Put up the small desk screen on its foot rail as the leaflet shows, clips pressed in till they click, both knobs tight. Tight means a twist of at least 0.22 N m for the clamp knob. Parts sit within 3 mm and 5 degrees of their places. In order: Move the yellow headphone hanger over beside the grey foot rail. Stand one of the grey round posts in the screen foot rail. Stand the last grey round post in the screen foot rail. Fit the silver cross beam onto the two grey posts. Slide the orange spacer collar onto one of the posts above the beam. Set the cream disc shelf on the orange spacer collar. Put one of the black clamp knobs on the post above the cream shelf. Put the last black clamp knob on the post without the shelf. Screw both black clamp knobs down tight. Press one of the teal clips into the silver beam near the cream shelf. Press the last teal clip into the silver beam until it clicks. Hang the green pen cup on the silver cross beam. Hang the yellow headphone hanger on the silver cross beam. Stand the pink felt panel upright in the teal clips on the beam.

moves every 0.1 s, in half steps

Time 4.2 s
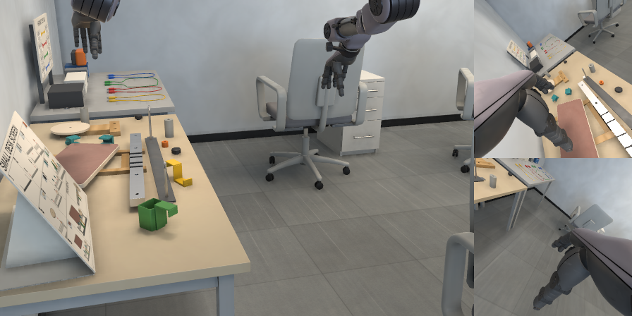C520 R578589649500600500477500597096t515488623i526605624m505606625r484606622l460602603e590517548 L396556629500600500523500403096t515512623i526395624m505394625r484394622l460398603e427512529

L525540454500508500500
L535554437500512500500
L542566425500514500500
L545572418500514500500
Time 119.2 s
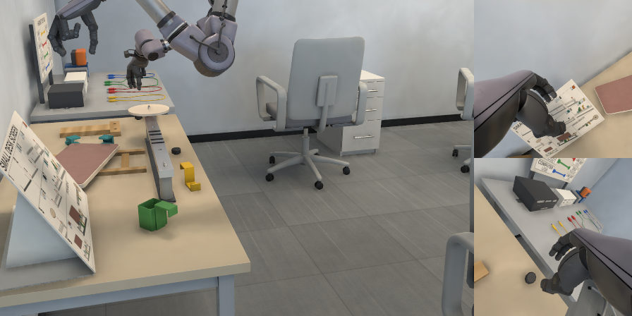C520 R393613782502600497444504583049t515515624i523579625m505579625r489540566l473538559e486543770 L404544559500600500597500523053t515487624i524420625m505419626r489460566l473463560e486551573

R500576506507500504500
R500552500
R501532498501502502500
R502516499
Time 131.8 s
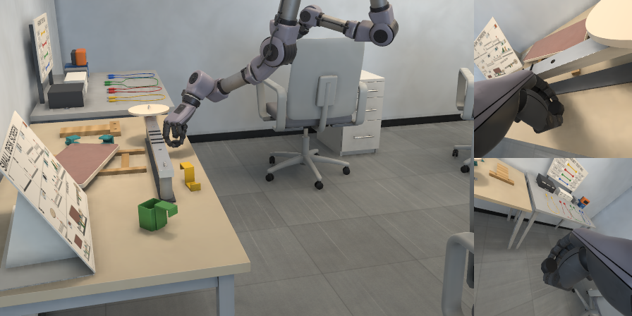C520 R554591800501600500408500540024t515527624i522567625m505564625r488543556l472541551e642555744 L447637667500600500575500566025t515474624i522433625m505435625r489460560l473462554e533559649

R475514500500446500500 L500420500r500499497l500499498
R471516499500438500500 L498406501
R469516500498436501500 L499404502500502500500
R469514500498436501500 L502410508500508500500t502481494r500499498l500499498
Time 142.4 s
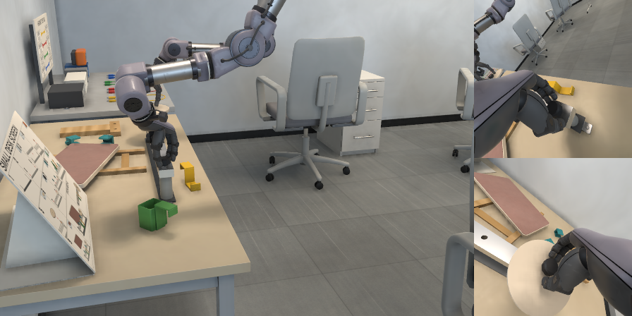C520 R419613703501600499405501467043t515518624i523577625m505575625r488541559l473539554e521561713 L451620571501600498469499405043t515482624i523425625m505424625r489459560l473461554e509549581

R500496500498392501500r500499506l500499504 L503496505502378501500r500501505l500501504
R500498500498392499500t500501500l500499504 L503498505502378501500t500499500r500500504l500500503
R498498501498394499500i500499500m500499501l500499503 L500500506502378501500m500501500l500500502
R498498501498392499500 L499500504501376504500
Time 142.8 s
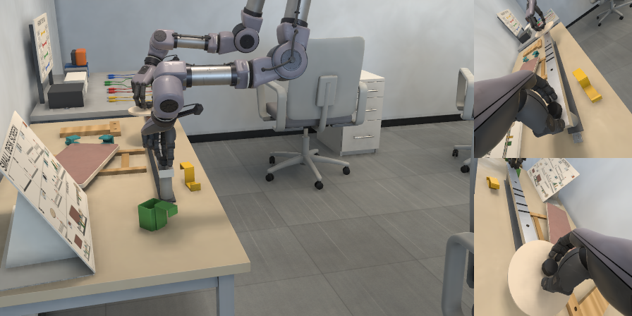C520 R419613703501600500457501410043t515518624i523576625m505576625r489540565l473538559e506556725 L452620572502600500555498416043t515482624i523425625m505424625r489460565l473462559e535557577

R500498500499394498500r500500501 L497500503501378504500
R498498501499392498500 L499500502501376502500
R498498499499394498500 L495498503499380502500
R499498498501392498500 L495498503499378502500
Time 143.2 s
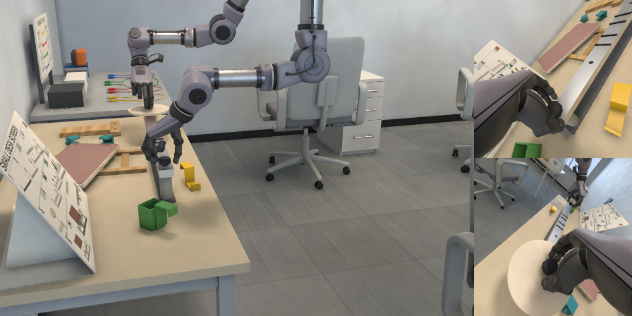C520 R419613703500600500532500405043t515518624i523575625m505575626r489540566l473538559e485548719 L451620573501600502599499489042t515482624i523425625m505424625r489460566l473462559e550561593

R502498499501396498500 L496498501499382502500
R501498498501400498500 L498498499496386501500
R501496498503408497500 L496498501496396501500
R501496498504418499500 L494498502496408501500
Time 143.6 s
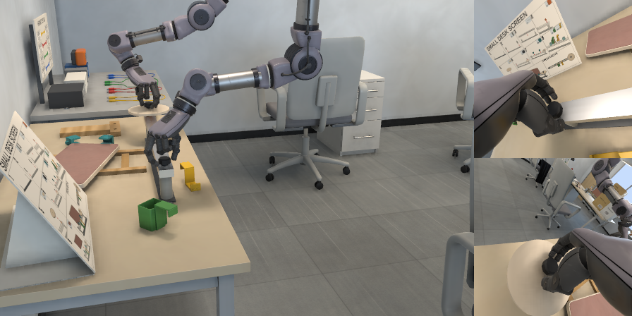C520 R419613703500600500582500443043t515518624i523575625m505575626r489540566l473538559e468534706 L451620573500600502582499558042t515482624i523425625m505424625r489460566l473462559e547560611

R502498499504446499500 L498500499496440501500
R502498499504476499500 L499500498498474501500
hold
hold
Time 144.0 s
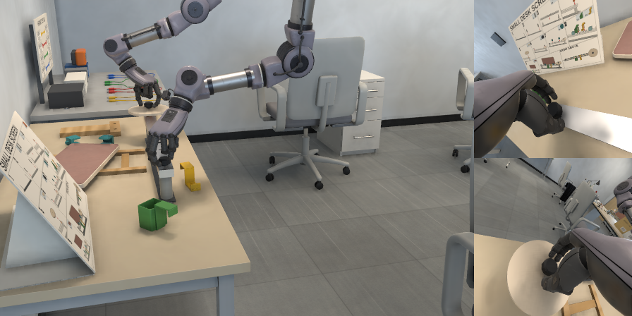C520 R419613703500600501596500472043t515518624i523575625m505575626r489540566l473538559e465530702 L450620572498600501556500583042t515482624i523425625m505424625r489460566l473462559e543560614

R500500500500502500500i500499500m500498500 L500500500499502498500i500501500m500501500
Rt500504500i500496500m500495500 Lt500496500i500505500m500504500
R501502502500502500500i500495500m500494500 L500500500500502500500m500505500
Rt500504500i500495500m500494500 Lt500496500i499505500m500505500
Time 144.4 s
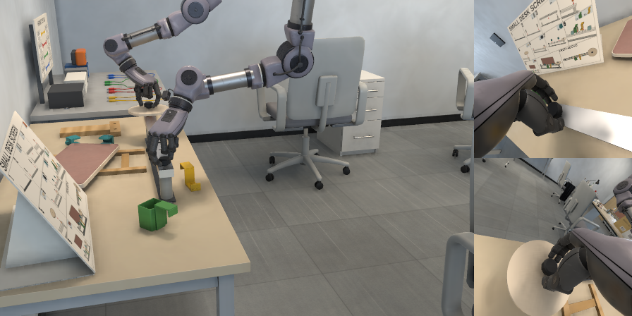C520 R419613703500600501596500471036t515520624i523572625m505571626r489540566l473538559e465530702 L450620572499600501557500582036t515479624i523429625m505428625r489460566l473462559e543560614

R500500500500504500500t500504500i500495500m500494500 L500500500500504500500t500497500i499505500m500505500
Ri500495500m500494500 Lt500497500i499505500m500505500
R500500500500504500500t500504500i500501500m500499499 L501500502500504500500t500497500i499506500m500505500
R498498501500506500500t500504500i500501500m500500499 L501500502500508500500t500497500i500503500m500500499
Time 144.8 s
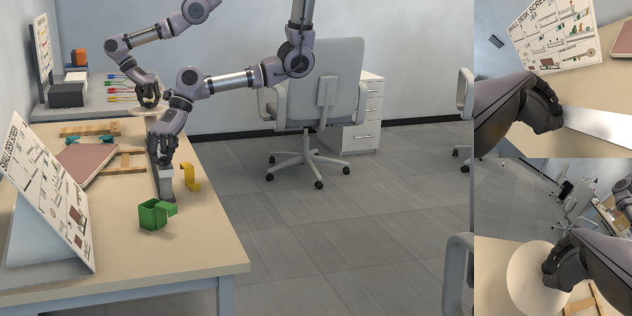C520 R419613703500600501595500469029t515524624i522569626m505566626r489540566l473538559e465531702 L450620572499600501559500581028t515476624i522434626m505432626r489460566l473462559e543560614

R499498502500522500500t500499500i500499500m500498499 L501500502500526500500i500503499m500503499
R501500502500544500500t501505499i500494499m500494499r500500499 L502500501500548500500t501488497i499507497m500507497r500500498l500500498
R501502502500570500500t501511497i499491498m500491498r500500497l500500497 L505500503500578500500t502479494i499511496m500512496r500500497
R498502501500590500500t502517495i499490497m500490496 L504500501500600500500t501477492i499512496m500513495r500500497l500500497
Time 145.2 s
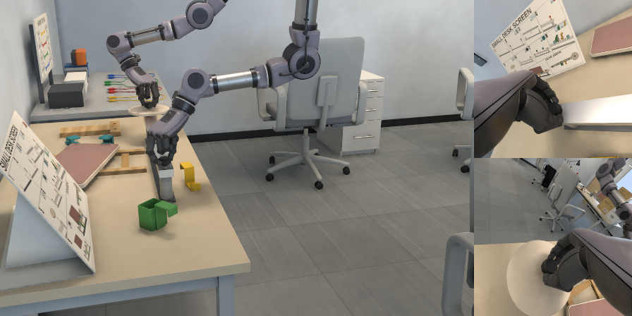C520 R419613703501600502581500442026t515526624i522568625m505565625r489540565l473538558e470536708 L450620573500600501583500556024t516473624i522436625m505433625r489460564l473462558e548561610

R499500502500596500500t502519495i499489497m500490496r500500497 L504500501500610500500i499513496m500513495r500500497
R501500502498598501500t502520494i499488497m500489496r500500497l500500498 L504500499500612500500r500500497l500500498
R501500502498602501500t503523493i499487497m500488495l500500498 L504500499502614499500r500500497l500500498
R501500502498602501500r500500497l500500498 L506498498502616499500t500478493r500499497l500500498
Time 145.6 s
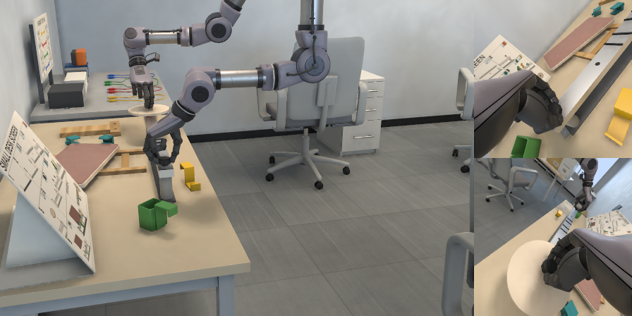C520 R419613703502600501524501403024t514527624i522567625m505564625r489540561l473538555e487549720 L451620573500600500598500480023t516473623i522437625m505434625r489460560l473462555e550560591

R501500502498602501500l500501498 L503498497502616499500
R501500502500602500500r500501497l500501498 L503500495502614499500r500499498l500499498
R501500502501602502500 L503500495502614499500
R502500501501602502500i499488496r500501498l500501498 L500498494501614498500t501477493i499511497r500499498l500499498
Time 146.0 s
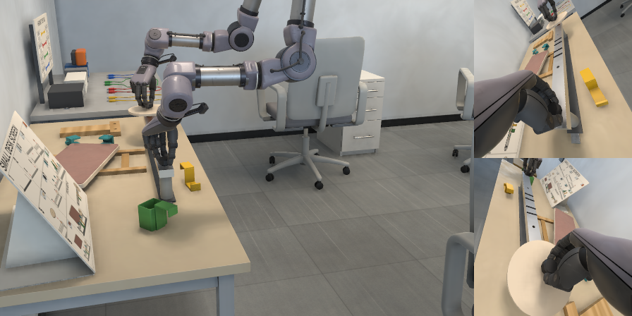C520 R419613703503600500461501408024t514527624i522567625m505564625r488541558l473539553e507557725 L452620573500600500560500420023t515473624i522437625m505434625r488459558l473462553e536557577

R502500501499600502500 L500498494501614498500
R500500500501600502500 L498498494501614498500
R502500499501602502500r500501499l500501499 L497500495499616498500r500499499l500499499
R502500499501600502500 L497500497499612498500
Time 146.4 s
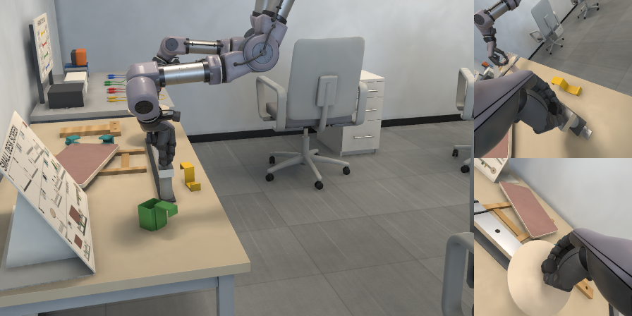C520 R419613704501600498406501465024t514527624i522567625m505564625r488542557l472540551e521560714 L452620572500600500472500404023t515473624i522437625m505433625r488458556l472461551e511550580

R502500499502600501500 L495498497499614498500
R501500498502598499500 L496498499498612499500
R499500498502582499500 L496498499498594499500
R499500498502560501500 L496498501498568499500
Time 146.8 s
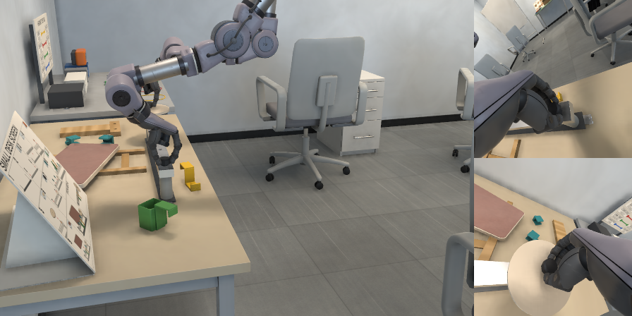C520 R420613704500600498405501531024t514527624i522567625m505564625r488542556l472540551e524560699 L452620571500600500414500450023t516473624i522437625m505434625r488457555l472460551e496542590

R499498498502532501500 L497498503498538499500
hold
R498500499500502500500t503520494i499490497m500490496r500501500
Rt503516496i499492498m500492497
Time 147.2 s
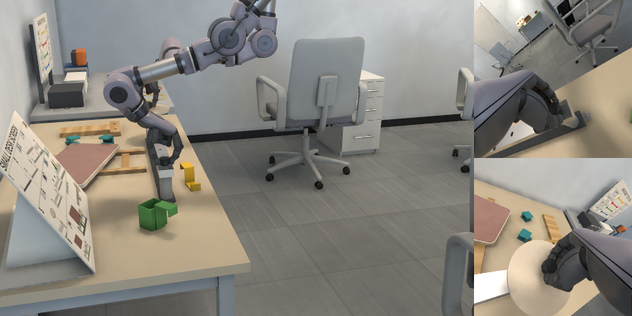C520 R420613703500600499410500544024t514526624i522567625m505564625r488543556l472540551e523559696 L452620571500600499406500465023t516473624i522437625m505434625r488457555l472460551e494541592

Rt503517495
Rt503514496i499493498m500493497 Lt500482495i499509497m500509497
Rt501505499i500498499m500498499 Lt500494499i500503499m500503499
R500500500500498500500t499500500i500501500m500501500 L499498502500498500500t500501500i500499500m500499500
Rt500499500 L499500502500496500500
R500500500500492500500i500501500 L499500502500490500500i500499500m500499500
R498500501500466500500t500499500m500501500 L501500502500464500500t500501500i500499500m500499500
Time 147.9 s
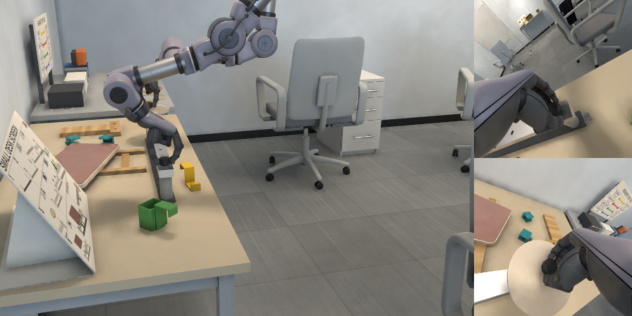C520 R420613703500600499409500542028t514524624i522568625m505566625r488543556l472540551e523559697 L451620571500600499408500461027t516475624i522435625m505432625r488457555l472460551e494541592

R498500501500438500500t500498500i500503500m500503500 L501500502500432500500t500503500i500497500m500497500
R500500500500412500500t500494500i501506500m500509500r500498503l500499502 L502500501500402500500t500506500i501492500m500493500r500501503l500501502
R500500500500396500500t501493500i501506500m500511500r500497506l501498505 L502500501500386500500t499507500i501489500m500493500r500501505l500501504
R501498502500390500500t501496500m500506500r500497507l501498506 L504500501500378500500t499504500i501492500m500496500r500501506l500501505
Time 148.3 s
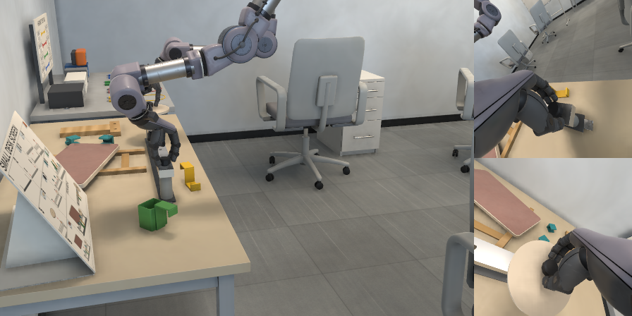C520 R419613703501600499401501485040t514519624i523574625m505574625r488541559l472539553e523561708 L452620571501600498449499414040t516481624i523427626m505425625r488458558l473461553e504547583

R498498501498390499500r500499506l500498505 L503500503502378501500i500498500r500501506l500501505
R498498501498390499500r500500504l500499504 L501500504502378501500t500499500r500501505l500501504
R498498501498390499500t500501500 L499500504502380501500r500501504l500501503
R500498500498388499500 L499500502501378502500
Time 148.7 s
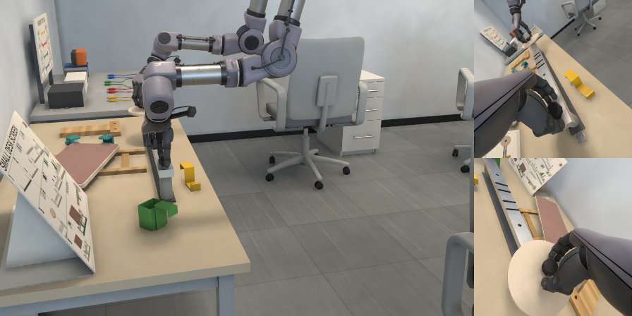C520 R419613703501600500442501418043t515518624i523575625m505576625r489540565l473537559e510558723 L452620572502600500534499406043t515482624i523424626m505424625r489460565l473462558e529555577

R498498501498390499500r500500501l500500501 L499500502501378504500
R498498501498388499500 L499500502501376504500
R500498500499390498500 L497500503499378502500
R500498500501390498500 L496500501499378502500
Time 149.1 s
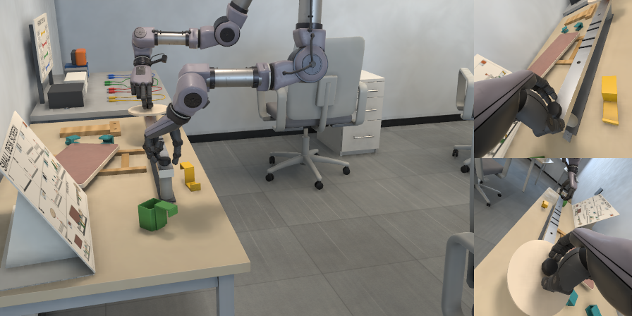C520 R419613703500600500518500402042t515518624i523575625m505576625r489540566l473537560e489550721 L452620573502600502594499467042t515482624i523425626m505424625r489460566l473463559e548560587

R500498500501388498500 L496500499499376502500
R501498498501392498500 L496498499496382501500
R501496498501398498500 L496498499496388501500
R501496498501404498500 L496498499496396501500
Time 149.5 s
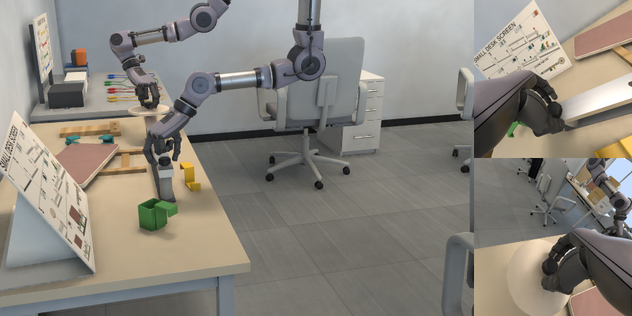C520 R419613703500600500582500443042t515518624i523575625m505576625r489540566l473537560e470536708 L451620573500600503586499551042t515482624i523425626m505424625r489460566l473463559e549561608

R502496499504418499500 L496500499496412499500
R503498497504446499500 L496498499496442499500
L500498500496476499500
R502500501
